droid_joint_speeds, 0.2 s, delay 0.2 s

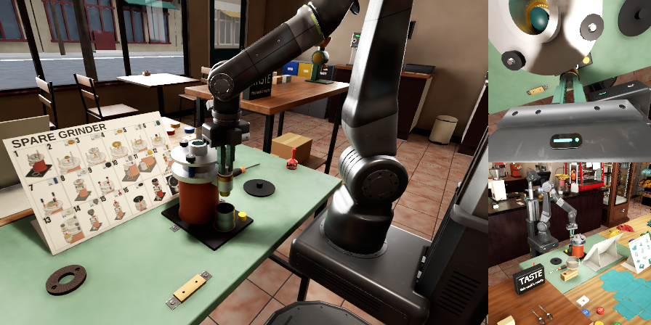R joints -37 16 109 0 55 51, 369 152 203, 0 0 -100, -25 -97 0, 12. Torso joints 407. Base. Camera -53 606 515, 56 -71 -43, -77 -64 5

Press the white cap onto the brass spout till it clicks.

[0.00, 0.04, 0.03, 0.00, -0.07, 0.00, 1.00, -0.001, 0.000, 0.000, 0.00]
